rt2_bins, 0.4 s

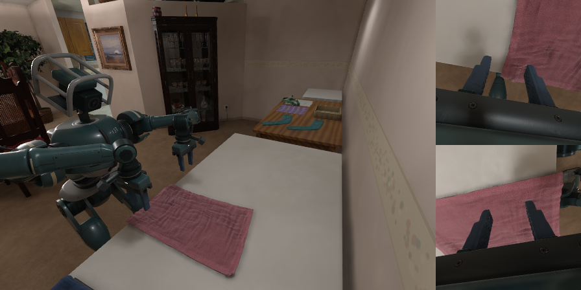R 446 -118 939, 3 1 -100, -100 -1 -3, 50. L 437 157 935, 1 -1 -100, -2 -100 1, 50. Base. Camera 933 -430 1422, -44 78 -46, 88 48 -2

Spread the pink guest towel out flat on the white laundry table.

0 137 130 130 126 132 128 139 137 127 129 129 131 102 139 128 128 128
